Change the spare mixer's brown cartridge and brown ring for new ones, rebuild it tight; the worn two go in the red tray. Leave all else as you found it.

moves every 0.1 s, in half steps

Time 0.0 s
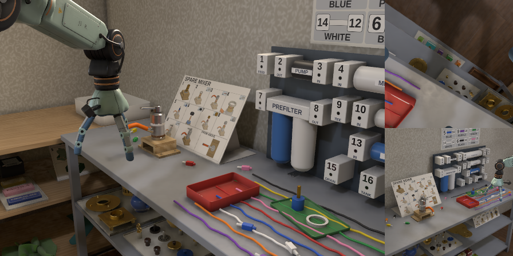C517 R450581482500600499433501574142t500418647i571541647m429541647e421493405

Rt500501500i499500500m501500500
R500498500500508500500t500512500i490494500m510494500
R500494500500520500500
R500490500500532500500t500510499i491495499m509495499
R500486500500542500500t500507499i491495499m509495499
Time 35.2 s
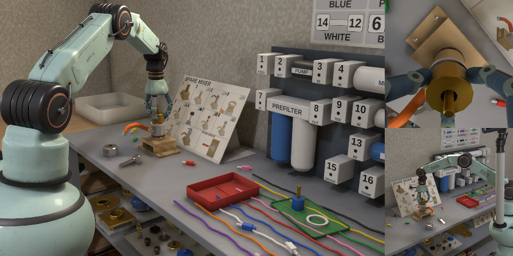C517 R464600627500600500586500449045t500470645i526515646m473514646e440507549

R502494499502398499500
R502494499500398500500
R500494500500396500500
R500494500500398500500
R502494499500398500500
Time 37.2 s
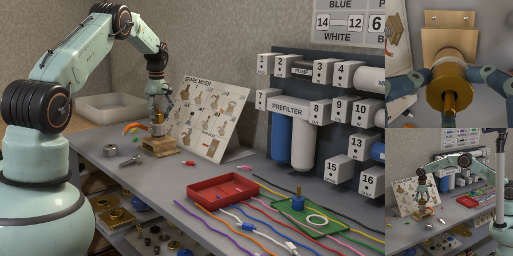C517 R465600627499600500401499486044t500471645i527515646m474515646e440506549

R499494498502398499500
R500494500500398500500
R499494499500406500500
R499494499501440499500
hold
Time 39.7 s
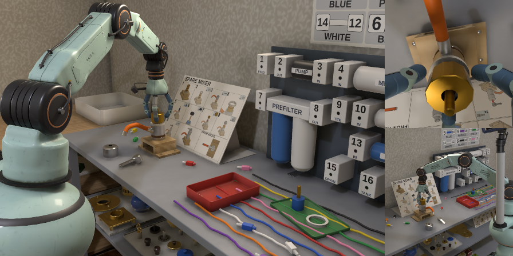C517 R464600627500600500515500599059t500462646i533519646m468519646e440506549

R500500500500608503500
R500500500501610502500
R500500500500608500500
R500500500500608500500
R500500500500608500500
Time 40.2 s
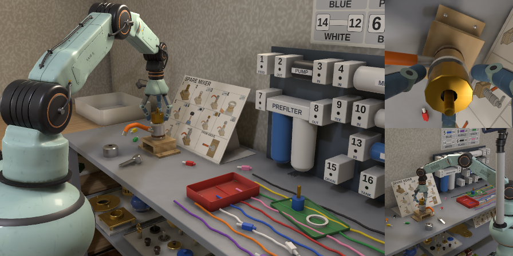C517 R464600627500600500593500537059t500462646i533519646m468519646e440506549

R500500500500608500500
R500500500501608501500
R500500500501608501500
R500498500498608501500
R500500500499608501500
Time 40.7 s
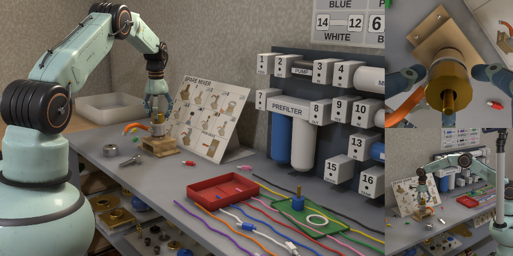C517 R464600627500600500579500438059t500462646i533519646m468519646e440506549

R500500500500608500500
R500500500500608500500
R500500500500608500500
R500500500500600500500
R500500500500564500500
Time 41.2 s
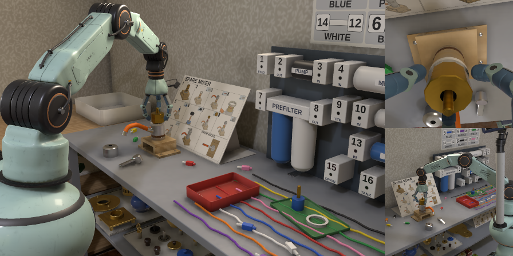C517 R464600627500600500494500400059t500462646i533519646m468519646e440506549

hold
hold
hold
R500500500500496500500t500511500i490495500m510495500
R500500500500488500500t500507499i491495498m510495498
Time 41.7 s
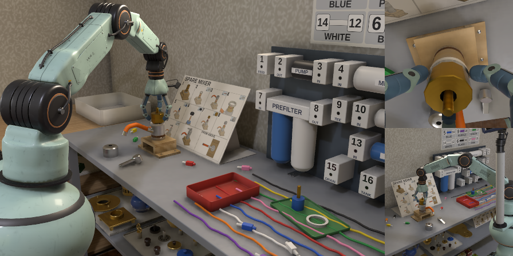C517 R464600627500600500492500400050t500467647i528517646m472516647e440506549

R500500500500452500500t500503500i498499500m503498500
R500498500500416500500t500506498i493496498m508495497
R500498500500402500500t500519493i478487490m523487489
R500498500500398500500t500530486i466479479m536481478
R500496500502398499500t500532484i464478476m538480475
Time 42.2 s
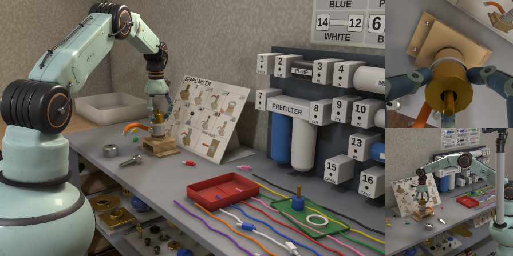C517 R464600627500600500567500426045t500470646i526515646m473514646e440506549

R500496500502398499500t500531485m538480476
R502494499500396500500
R502494499500398500500
R502494499500398500500
R500494500502398499500
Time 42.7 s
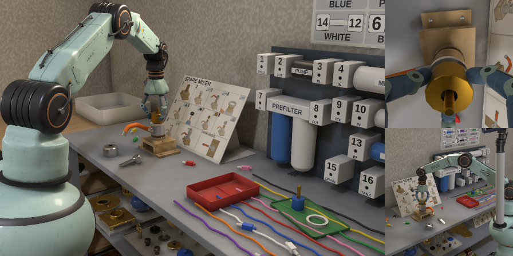C517 R464600627500600500599500515045t500470646i526515646m474514646e440506549

R500494500502396499500
R500494500500398500500
R501494501500398500500
R500494500501396499500
R500494500501398499500
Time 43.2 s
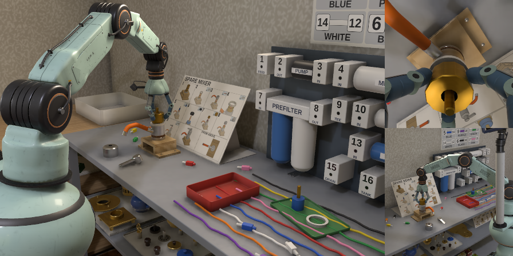C517 R464600627500600500543500590045t500470646i526515646m474515646e440506549

R500494500500398500500
R500494500500398500500
R500494500501398499500i463478476m538481476
R500494500501398499500
R500494500501396499500
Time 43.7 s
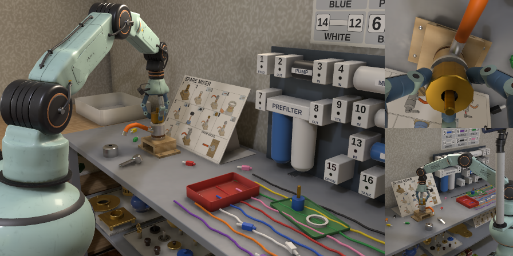C517 R465600627500600500458500591045t500470646i527515646m474515646e440506549

R500494500500396500500
R500494500500398500500
R499494499501398499500
R499494499501398499500
R499494499501398499500
